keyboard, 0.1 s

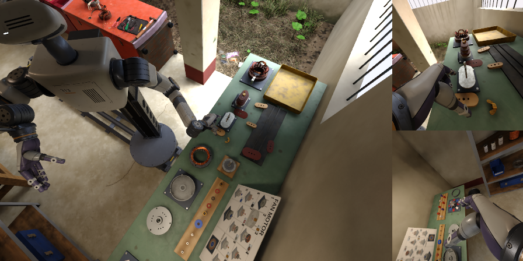R -515 586 94, 77 43 -47, -62 33 -72, 96, tips 15 -12 123, 21 106 124, 4 106 125, -13 107 122, -28 104 102. L 84 994 447, 47 88 -3, -27 11 -96, 70, tips 15 12 123, 15 -104 124, 6 -43 74, -10 -41 66, -22 -39 59. Base. Camera 1082, -4 92 38, 100 5 0

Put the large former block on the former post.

L> d1 f1 q5
